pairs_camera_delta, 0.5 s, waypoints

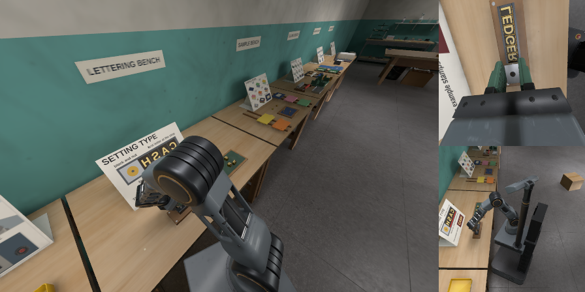R -184 242 669, 35 38 86, 75 43 -49, 25. Base. Camera 731, 0 -75 -66

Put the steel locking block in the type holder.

position x=+0 y=+7 z=+5 rotation rx=+0.0 ry=-0.4 rz=+0.3 grip=-13 | base forward=+0 left=+0 turn_left=+0.0
